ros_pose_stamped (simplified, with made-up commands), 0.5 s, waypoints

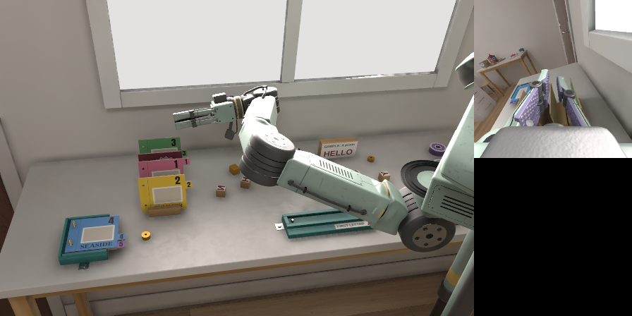R 879 18 199, 70 70 -14, 64 -70 -31, 14. Base. Camera 183 800 815, 44 -68 -58, -83 -56 2
pose: {position: {x: 0.8785, y: 0.0183, z: 0.1986}, orientation: {x: -0.735, y: -0.176, z: -0.557, w: 0.346}}
gripper: {position: 0.0140}
base: {forward: 0.0000, left: 0.0000, turn_left: 0.000}

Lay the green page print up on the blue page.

pose: {position: {x: 0.9027, y: -0.0103, z: 0.1278}, orientation: {x: -0.706, y: -0.250, z: -0.603, w: 0.276}}
base: {forward: 0.0000, left: 0.0001, turn_left: 0.000}
